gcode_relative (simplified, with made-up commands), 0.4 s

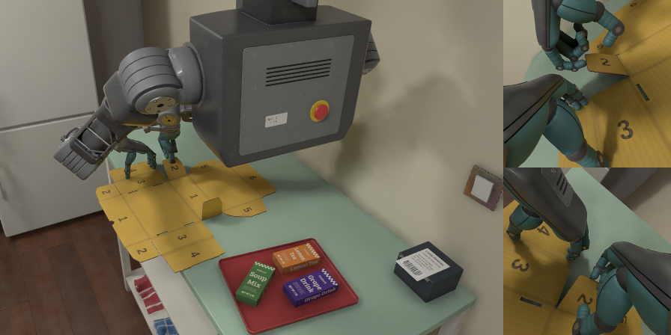R 513 67 56, -26 -6 -96, 96 -11 -25, 27, tips 16 17 107, 17 74 106, 6 43 74, -10 40 66. L 567 157 16, 1 -1 -100, -24 97 -2, 86, tips 16 4 124, 21 -97 125, 4 -97 125, -12 -98 122. Base. Camera -738 481 865, 73 -43 -53, -48 -87 5

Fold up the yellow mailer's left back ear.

T1 G91 G1 X-36.7 Y-1.8 Z15.8 A0.0 B0.0 C0.0 S24.1
T1 M100 (index) -0.2 1.0 1.1
T2 G91 G1 X0.0 Y0.0 Z0.0 A0.0 B0.0 C0.0 S70.7
T2 M100 (thumb) -0.9 -0.1 0.0
T2 M100 (middle) -0.9 -1.5 0.2
